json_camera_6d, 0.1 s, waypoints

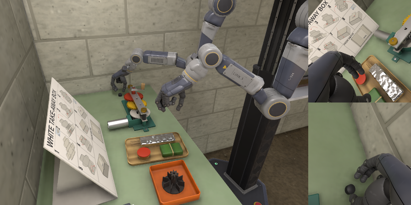R -200 -77 1222, 0 86 51, -94 -17 29, 31, tips 15 24 124, 24 70 125, 6 70 125, -10 40 66, -22 39 60. L 63 19 790, -1 86 51, 100 1 0, 40, tips 16 -19 124, 24 -74 125, 6 -74 125, -10 -40 66, -21 -39 60. Base. Camera 601, 1 -86 -51
{"right": {"position": [-0.200, -0.077, 1.222], "rotation": [-0.335, 0.479, -0.811, -0.942, -0.172, 0.288], "gripper": 0.031, "thumb": [0.015, 0.024, 0.124], "index": [0.024, 0.070, 0.125], "middle": [0.006, 0.070, 0.125], "ring": [-0.010, 0.040, 0.066], "little": [-0.022, 0.039, 0.060]}, "left": {"position": [0.063, 0.019, 0.790], "rotation": [0.008, -0.510, 0.860, 1.000, 0.011, -0.003], "gripper": 0.040, "thumb": [0.016, -0.019, 0.124], "index": [0.024, -0.074, 0.125], "middle": [0.006, -0.074, 0.125], "ring": [-0.010, -0.040, 0.066], "little": [-0.021, -0.039, 0.060]}, "base": [0.000, 0.000, 0.000]}

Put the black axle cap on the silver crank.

{"right": {"position": [-0.200, -0.073, 1.224], "rotation": [-0.332, 0.478, -0.813, -0.943, -0.171, 0.285], "gripper": 0.031, "thumb": [0.015, 0.024, 0.124], "index": [0.024, 0.071, 0.125], "middle": [0.006, 0.070, 0.125], "ring": [-0.010, 0.040, 0.066], "little": [-0.021, 0.039, 0.059]}, "left": {"position": [0.063, 0.020, 0.789], "rotation": [0.012, -0.508, 0.861, 1.000, 0.012, -0.007], "gripper": 0.038, "thumb": [0.015, -0.019, 0.124], "index": [0.024, -0.074, 0.125], "middle": [0.006, -0.074, 0.125], "ring": [-0.010, -0.039, 0.065], "little": [-0.021, -0.039, 0.060]}, "base": [0.000, 0.000, -0.001]}
